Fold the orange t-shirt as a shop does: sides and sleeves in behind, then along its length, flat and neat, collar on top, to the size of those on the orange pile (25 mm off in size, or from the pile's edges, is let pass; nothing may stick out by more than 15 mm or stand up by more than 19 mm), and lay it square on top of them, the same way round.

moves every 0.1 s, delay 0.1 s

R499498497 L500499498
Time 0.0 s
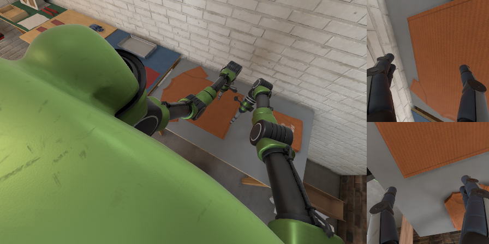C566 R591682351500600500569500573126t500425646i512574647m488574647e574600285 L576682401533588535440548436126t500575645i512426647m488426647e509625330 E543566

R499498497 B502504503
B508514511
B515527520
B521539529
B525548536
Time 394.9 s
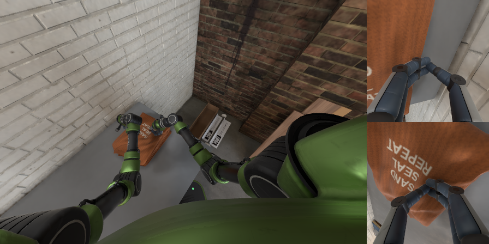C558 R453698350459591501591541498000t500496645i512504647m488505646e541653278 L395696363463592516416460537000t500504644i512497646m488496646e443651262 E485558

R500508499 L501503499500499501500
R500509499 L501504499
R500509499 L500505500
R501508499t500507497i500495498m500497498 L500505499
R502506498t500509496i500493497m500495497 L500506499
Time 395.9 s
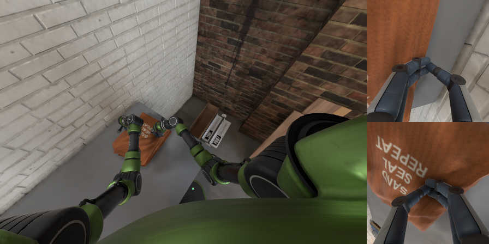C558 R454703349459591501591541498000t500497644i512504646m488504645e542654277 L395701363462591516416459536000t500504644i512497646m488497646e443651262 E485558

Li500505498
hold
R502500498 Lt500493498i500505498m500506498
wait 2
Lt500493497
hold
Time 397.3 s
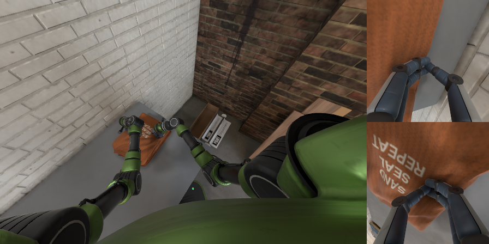C558 R455704348459591501591541498000t500497644i512503646m488504645e543654276 L395704363462591516416459536000t500502645i512496646m488497646e443650263 E485558

L500509499
R501505499 L500510499
L500511499
R500505499 L500509499i500505498
R500505499
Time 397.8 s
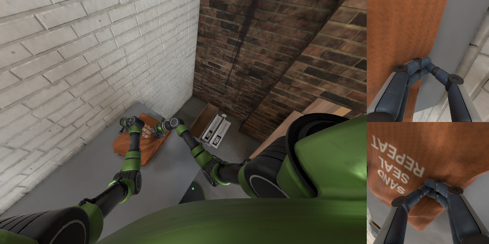C558 R453705349459591502591541498000t500497645i512502646m488503645e539655276 L393707365462591516416459537000t500502645i512498645m488498646e440651264 E485558

R500506499 L499507499
hold
R500506499 L499507499
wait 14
R500502499 L499503499
R500497499 L499498499
R500490500 L499490498
R500483501 L498482498
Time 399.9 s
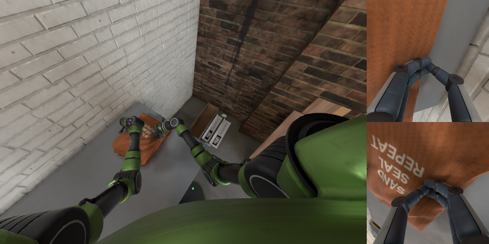C558 R453705349459591501591541498000t500497645i512502645m488503645e539655277 L393707365463591516416459537000t500503645i512498645m488498646e440651265 E485558

R502477502 L498475496
R503474503 L498471494
R504478505 L498475493
R505484507500501500500 L497482492
R508491512500502500500 L494490490
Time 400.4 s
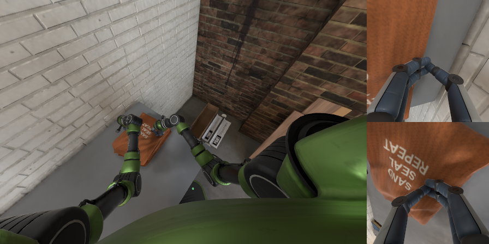C558 R456697349459591501591541498000t500497644i512503646m488504645e543654276 L395698362462591516416459536000t500502645i512497646m488497646e443651261 E485558

R510495517500504500500t500504498i500496498m500498499 L492495487
R513498522500505500500 L489498482501500500500t500503500i500499500m500499500
R515499525499505499500t500502499i500497499m500499500 L488500479
R516500525500505499500t500501499i500499499m500500501 L488500479m500499500
R515502523500505499500m500500501 L489502480t500499500i500501500m500501500
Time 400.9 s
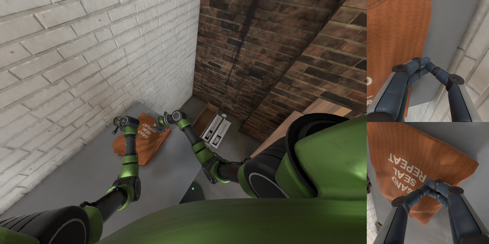C558 R460695356459591503591541494000t500497645i512504646m488505646e542653279 L391695357463591517416459536000t500504645i512496646m488496647e443653256 E485558

R512506518t500501500m500500499 L491505485t500498499m500501499
R508510513500502500500t500501499m500499499 L494511489
R505513507 L496513493t500500499
R503513504 L498513495
L499508497t500499500i500501499
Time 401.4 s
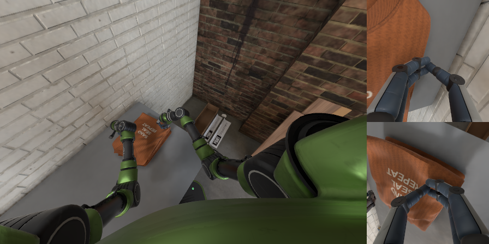C558 R464697363460592504591540490000t500496644i512504646m488505646e542652283 L388698351463591517416459536000t500504644i512496646m488496646e443654251 E485558

Rt500505499i500497499m500498499
Rt500508497i500495498m500496498
R501500499t500508497i500494498m500495498
hold
Rt500507497
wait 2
R500501499 L501502499
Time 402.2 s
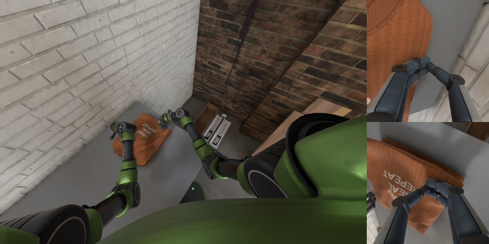C558 R464700364460592504591540490000t500498644i512504646m488505646e542652283 L388700351462591517416459536000t500504644i512496646m488496646e443654251 E485558

R500503499 L501505499
R500504499 L500507499
R501504499 L500508499
R501503499 L500508499t500500499
R501503499 L501509499t500498500
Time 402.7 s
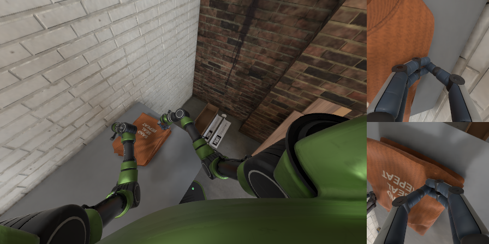C558 R464701364460592504591540490000t500498644i512504646m488505646e542652283 L388702351462591517416459536000t500504644i512496646m488496646e443654251 E485558

R501504499 L501509499t500495498i500503499m500503499
L501509500t500492497i500505498m500506498
R500503499 L500509499i500506498
R500503500 L500510499t500493497
R500504500 L500510499t500492497m500506498
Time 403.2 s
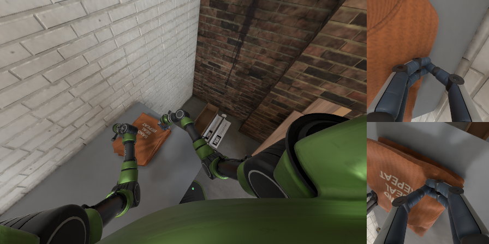C558 R464702364460592504591540490000t500498644i512504646m488505646e542652283 L388706351462591517416459536000t500503644i512498646m488497646e443654251 E485558

R500504500
R500504500 Li500504498
R500504500
R499504500
R499504500
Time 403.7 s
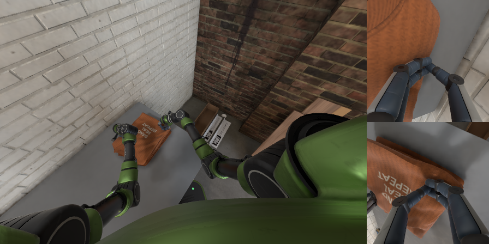C558 R462705365460592504591540489000t500498644i512503646m488504646e539653284 L385707352463591517416459536000t500503645i512499645m488498646e439655253 E485558

R499504499
R500505499
hold
hold
hold
hold
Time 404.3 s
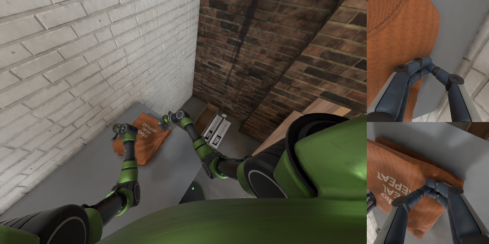C558 R462705365460592504591540489000t500498645i512503646m488504645e538653284 L385707353463591517416459536000t500503645i512499645m488499646e439655253 E485558

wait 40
R499499500 L499503499
R499495500 L500497499
R499488500 L500489499
R498481500 L501481498
R498476500 L502474498m500505497
R498473500 L504470497
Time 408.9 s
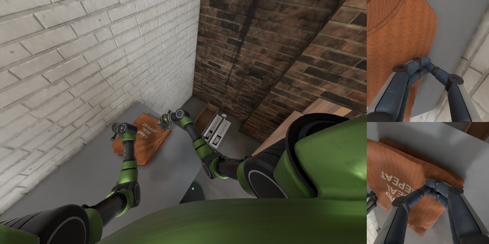C558 R464701364460592504591540490000t500498644i512503646m488504646e542652283 L388703351463591516416459536000t500502645i512497646m488497647e443654251 E485558

R497476501 L505473496
R496481502 L506478496
R493488505500501500500 L508486495
R489493507t500502499i500497499m500498500 L511492494499501500500t500503500i500499500m500499500
R483497511500502500500t500501499i500498499m500499500 L518496491499502500500
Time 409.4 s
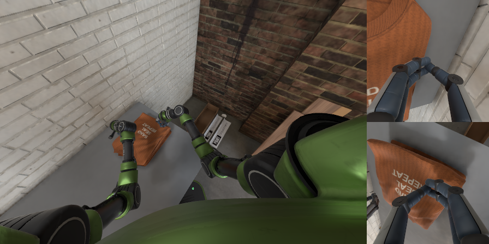C558 R462693366460592504591540489000t500498644i512503646m488504646e541652284 L390694350462591517416459536000t500502645i512497646m488497646e444654250 E485558

R479499514500503500500t500499500i500499499m500501500 L523499488499503500500
R477500515501504501500t500499500i500500499 L526500486500504500500t500500499i500501500m500501500
R479501514i500499500 L524502486500504500500t500499499m500502499
R483505511t500501499i500499499m500499499 L519506490
R489510508500502500500 L513510493
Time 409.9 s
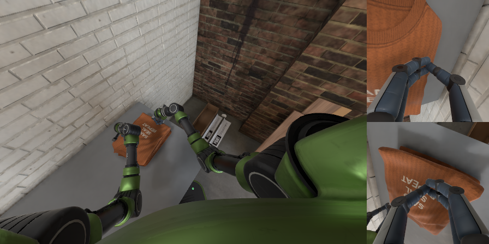C558 R454693371460591506590540486000t500496645i512504646m488505646e537649290 L398694345463591518418459540000t500504644i512497646m488497646e446655243 E485558

R493513504500501500500i500498499m500499500 L508513496
R496513502m500499500 L505513497
hold
R500504499
hold
